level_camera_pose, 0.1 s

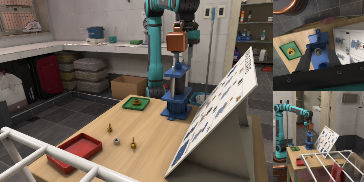R 182 172 746, 0 100 0, 88 0 -48, 39. Camera 1170, -2 36 93, 100 5 0
R546543436500600500588500452039

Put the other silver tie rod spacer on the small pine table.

R545543437500600499588500452000
